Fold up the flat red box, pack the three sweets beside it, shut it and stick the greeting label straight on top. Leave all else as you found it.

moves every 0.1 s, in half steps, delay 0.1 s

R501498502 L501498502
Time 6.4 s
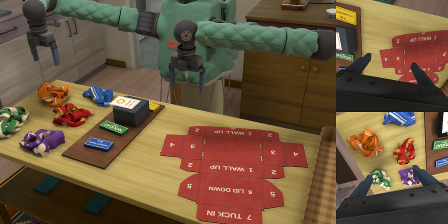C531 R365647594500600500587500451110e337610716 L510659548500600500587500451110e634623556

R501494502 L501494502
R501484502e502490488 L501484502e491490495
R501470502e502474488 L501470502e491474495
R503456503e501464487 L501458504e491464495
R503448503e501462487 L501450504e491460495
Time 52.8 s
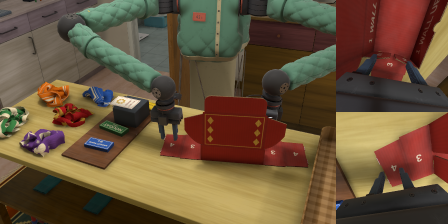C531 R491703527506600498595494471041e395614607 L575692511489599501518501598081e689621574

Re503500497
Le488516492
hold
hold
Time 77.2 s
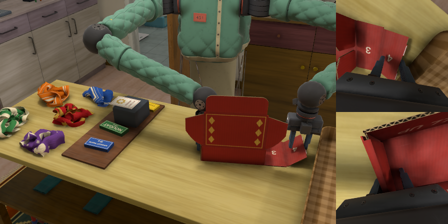C531 R525710517502600500599499483040e424619587 L607700505495600500599505484031e703621587

L442490512499502492500
hold
hold
hold
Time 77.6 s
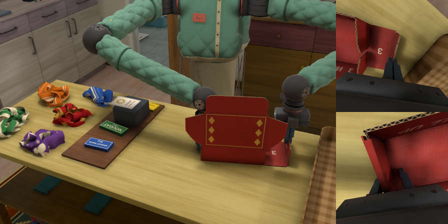C531 R525710517502600500599498483040e424619586 L598697507501600500599499483002e698619581

hold
hold
L496484500
L492462501
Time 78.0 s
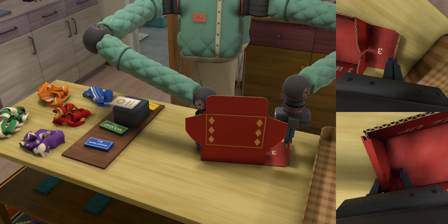C531 R525710517502600500599498483040e424619587 L598697507500600500599500483002e698619581

L482442503
L470438506
L454438510
L444446511
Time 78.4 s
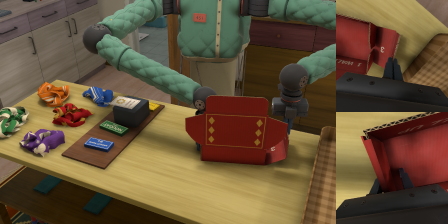C531 R525710517502600500599498483040e424619587 L594685507502600499599498483002e697616580

L436460513e463490467
L438474512e459492467
L444488511e462498470
L462496509502500506528
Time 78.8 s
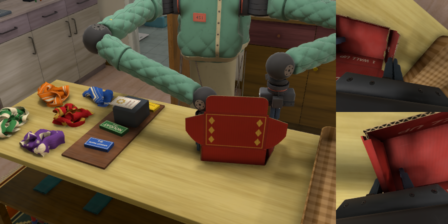C531 R525710517502600500599498483040e424619586 L582677510502600499599498483002e690612575

L494498502504500509500
L531498496503500514540
L564492492503500518523
L586492489504500522500
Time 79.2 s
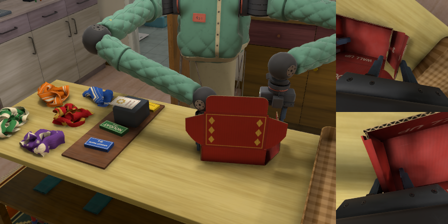C531 R525710517502600500599498483040e424619586 L584677509495600501598505483052e692613576

L598496487504500526500
L595500486504500526500e559516562
L585510487504500526500e547512552
Re520510490 L569522490503500525500
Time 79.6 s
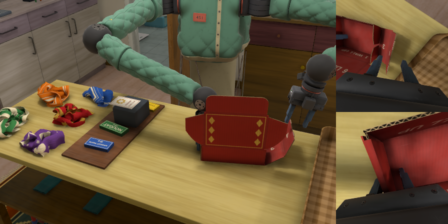C531 R525710517502600500599498483040e424619587 L604677506476597504596524483052e706616590

L545548493502500516500
L520564496
L504550500501500502500
hold
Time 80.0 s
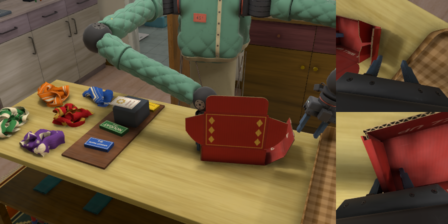C531 R525710517502600500599498483040e424618587 L612688504467594506593534484052e712620597

hold
hold
L476494505
L451492507
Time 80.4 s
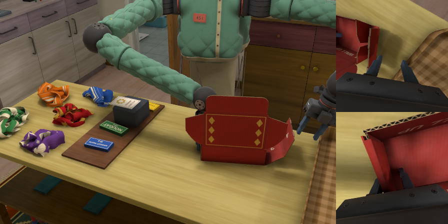C531 R525710517502600500599498483040e424618586 L612689505466594506593534484052e712621597

L431492510
L422496514
L410504517e457508452
L407512516e451508448
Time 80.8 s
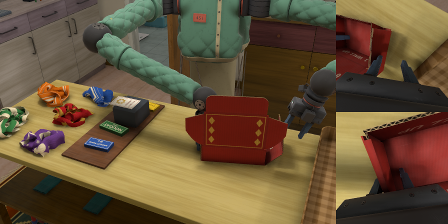C531 R525710517502600500599498483040e424618586 L597688507466594506593534484052e708622591

L415522514e453512452
L426528514499500498497
L431522510493498494500
L438512507487496490495
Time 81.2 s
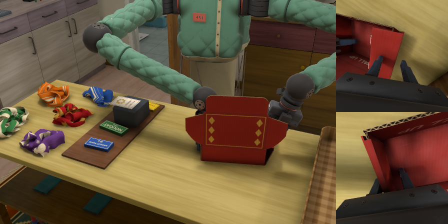C531 R525710517502600500599498483040e424618586 L580693510467594505593533484049e699623583

L461514500478494489500
L487524494470492490493
L503530492465492494500
L505538491462492496493
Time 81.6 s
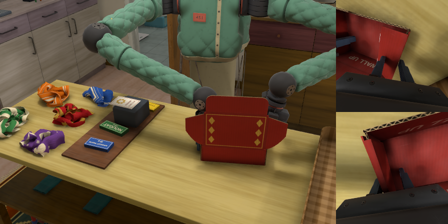C531 R525710517502600500599498483040e425618586 L574696509474596487596523484038e696623579

L510538492462492496500
L508542493461494494493e505518507
L509530496463496489500e498516501
L509536496467496483493
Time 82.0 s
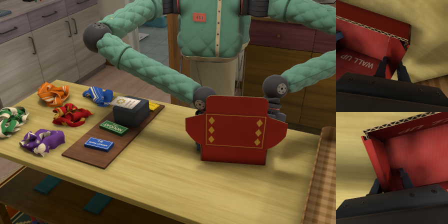C531 R525710517502600500599498483041e424618586 L575701508479589459597515483026e698626582

L509540496476498482500
L509542496483498485493
L509542496493498488500
L509542496500500489500
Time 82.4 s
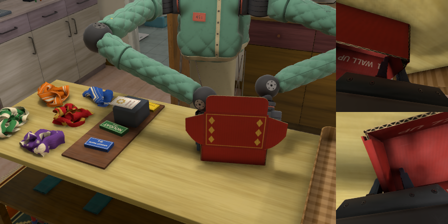C531 R525710517502600500599498483041e425618586 L576701508487581442598504483020e698628582

L509542494505500491493
hold
hold
L507540495505498496493
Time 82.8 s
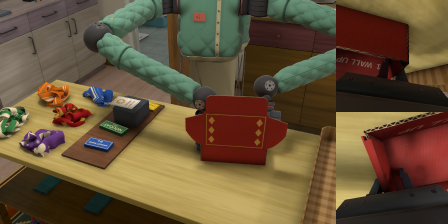C531 R525710517502600500599498483040e425618586 L576702508489581442598501482017e697628581

hold
L505538496
hold
L503536497504500499495
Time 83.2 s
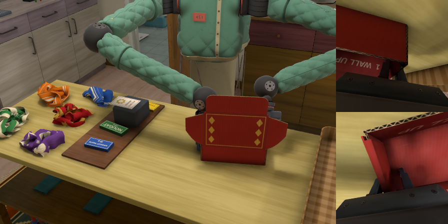C531 R525710517502600500599498483040e425618586 L577702508490581442599500483013e697628581

hold
hold
L501536497505500496496
hold
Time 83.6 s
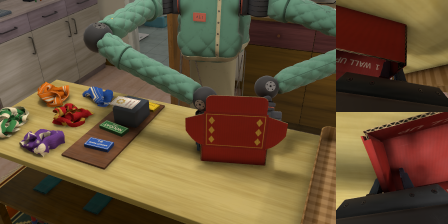C531 R525710517502600500599498483040e425618586 L577702508489581442598501483010e697628582

L499530498504500499509
L497514499504498500500
L496500500505498502500
hold
